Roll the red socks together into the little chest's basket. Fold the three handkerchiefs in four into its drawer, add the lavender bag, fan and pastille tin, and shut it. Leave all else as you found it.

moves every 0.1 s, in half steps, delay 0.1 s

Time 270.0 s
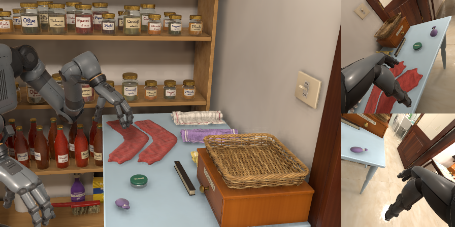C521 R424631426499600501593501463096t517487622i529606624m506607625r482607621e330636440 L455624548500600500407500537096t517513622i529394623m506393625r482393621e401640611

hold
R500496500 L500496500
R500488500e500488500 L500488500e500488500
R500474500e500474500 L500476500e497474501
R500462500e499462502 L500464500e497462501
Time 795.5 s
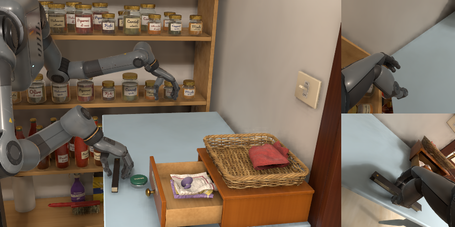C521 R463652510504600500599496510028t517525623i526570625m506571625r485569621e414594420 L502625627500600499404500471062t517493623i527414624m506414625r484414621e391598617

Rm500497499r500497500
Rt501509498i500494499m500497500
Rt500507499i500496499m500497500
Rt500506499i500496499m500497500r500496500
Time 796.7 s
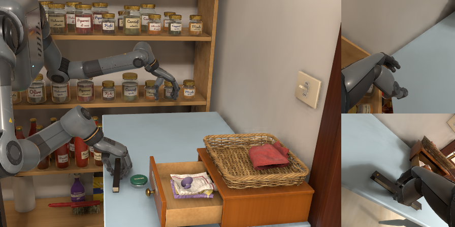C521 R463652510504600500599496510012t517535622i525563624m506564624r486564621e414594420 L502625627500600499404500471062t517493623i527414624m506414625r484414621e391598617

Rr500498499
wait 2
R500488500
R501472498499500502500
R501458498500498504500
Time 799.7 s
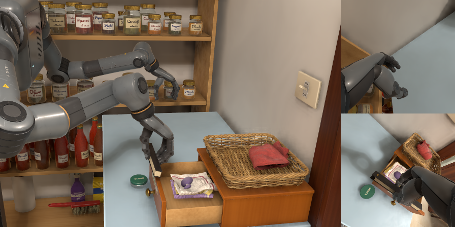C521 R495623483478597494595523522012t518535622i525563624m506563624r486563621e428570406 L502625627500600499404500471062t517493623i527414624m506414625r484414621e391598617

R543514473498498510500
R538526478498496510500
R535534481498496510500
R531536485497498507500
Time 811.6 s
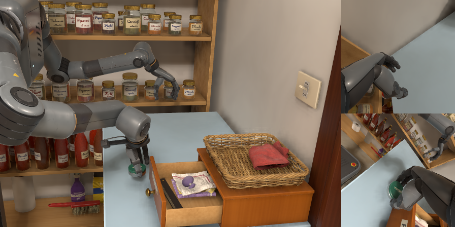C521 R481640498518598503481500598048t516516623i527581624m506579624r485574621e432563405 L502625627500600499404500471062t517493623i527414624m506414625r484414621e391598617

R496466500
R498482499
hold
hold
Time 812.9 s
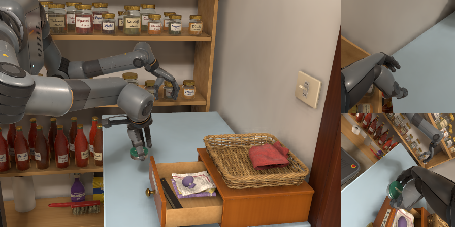C521 R483625493517598503480500598048t516516623i527581624m506579624r485574621e431550401 L502625627500600499404500471062t517493623i527414624m506414625r484414621e391598617

R559494447
R567494442
R570496441
R569498443
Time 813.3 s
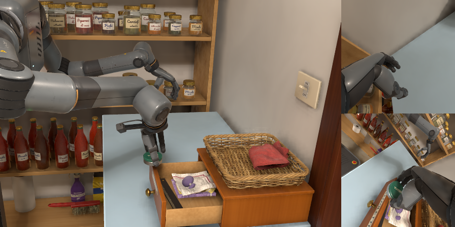C521 R495623482517598503480500598048t516516623i527581624m506579624r485574621e432549401 L502625627500600499404500471062t517493623i527414624m506414625r484414621e391598617

R563498452
R554498463
R543506471e520510513
R539514476e519514515
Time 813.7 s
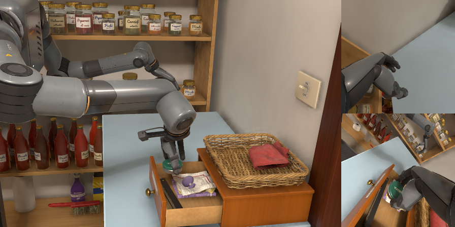C521 R509623471517599504480500598048t516516623i527581624m506579624r485574621e436552404 L502625627500600499404500471062t517493623i527414624m506414625r484414621e391598617

R536528479e520520518
R535538481
R531546483
R528546486
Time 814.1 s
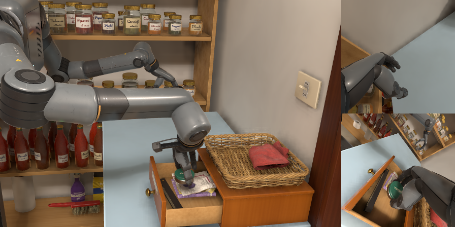C521 R516627467517599504480500598048t516516623i527581624m506579624r485574621e440556407 L502625627500600499404500471062t517493623i527414624m506414625r484414621e391598617

R523546488
R519540491
R513528495
R507516499
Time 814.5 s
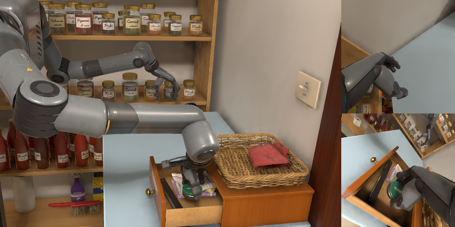C521 R522638464517599504480500598048t516516623i527581624m506579624r485574621e444562413 L502625627500600499404500471062t517493623i527414624m506414625r484414621e391598617

hold
hold
hold
R498508499t503515498m500496500
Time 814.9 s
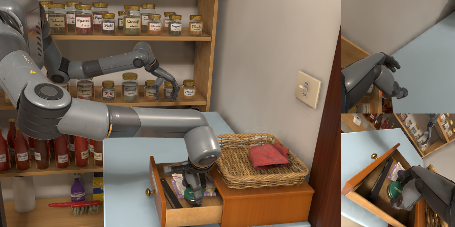C521 R523640464517598504480500598048t516516623i527581624m506579624r485574621e445564414 L502625627500600499404500471062t517493623i527414624m506414625r484414621e391598617

R501516498
R501524498
R501526498
R499526497
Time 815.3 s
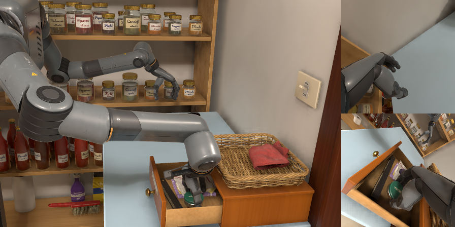C521 R524644464517598504480500598048t518516624i527581624m506579625r485574621e445565415 L502625627500600499404500471062t517493623i527414624m506414625r484414621e391598617

R501524498
R501518498
R500512500t500516498i499489499m500494499r500499500
hold
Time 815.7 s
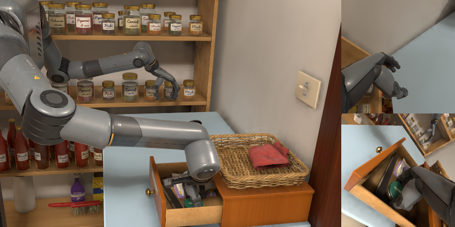C521 R524649463517598504480500598048t518516623i527581624m506579625r485574621e445568417 L502625627500600499404500471062t517493623i527414624m506414625r484414621e391598617

hold
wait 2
Rt501512498i499491499m500496499r500501500
Rt501503500i500497500m500500499r500505500
Rt501497500i500500501m500502500r499508500
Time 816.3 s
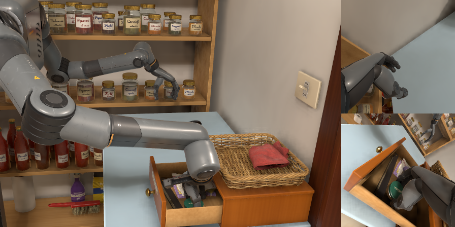C521 R524649463517598504480500598048t516515623i527581624m506579625r485574621e445568417 L502625627500600499404500471062t517493623i527414624m506414625r484414621e391598617

Rt501497500i500501500m500503500
Rt500497500
R499504502t500497500i500502500m500503500r500503500
Rt500497500i500503500r500503500
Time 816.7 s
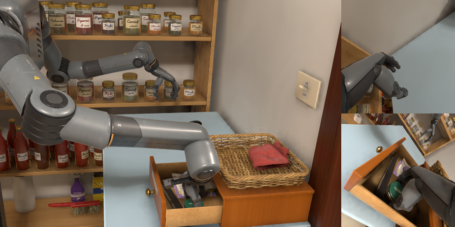C521 R524649463517598504480499598053t517512624i527581624m506582625r484581621e445568417 L502625627500600499404500471062t517493623i527414624m506414625r484414621e391598617

R499502502t500498500i500504500
hold
Ri500505500m500502500r500501500
R499500502r500501500
R499494502i500504500
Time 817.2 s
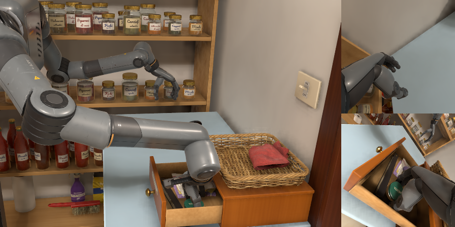C521 R524649463517598504480499598057t517509624i527583624m506583624r484584621e445568417 L502625627500600499404500471062t517493623i527414624m506414625r484414621e391598616

R497482501
R497468501i500499500
R496456500e497472481
R496450498i500498500
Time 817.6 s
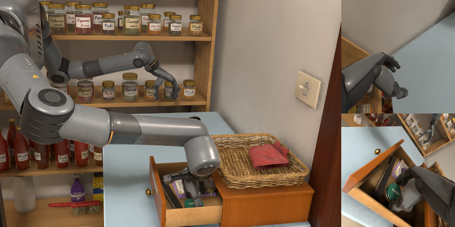C521 R523645464517598504480500598060t517509624i527587624m506585624r484584621e445566415 L502625627500600499404500471062t517493623i527414624m506414625r484414621e391598617

R496448500
R493448501500502500500r500498500
R488450503501506503500t500505500i500497500m500499500r500499500
R480450506505512504500t500502500m500498500r500498500
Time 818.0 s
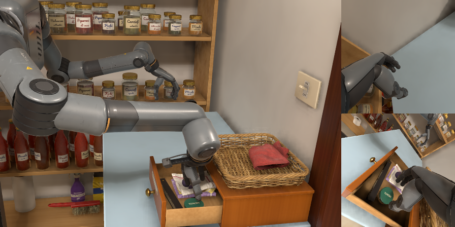C521 R522634464517598503481500598059t517509624i527585624m506585624r484584621e443560411 L502625627500600499404500471062t517493623i527414624m506414625r484414621e391598617

R472452509506518505500t500503500m500499500
R466458511506522505500t501507500i500495500m500497500r500498500
R474470510505516504500t500501500i500499500m500499500
R486484507504510502500t500506500i500496500m500498500
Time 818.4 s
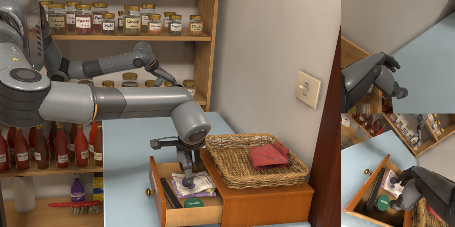C521 R517624466515599504493497600053t517513624i527582624m506583624r484582621e437553405 L502625627500600499404500471062t517493623i527414624m506414625r484414621e391598617

R495494502t500497500i500501500
hold
R500500500
hold
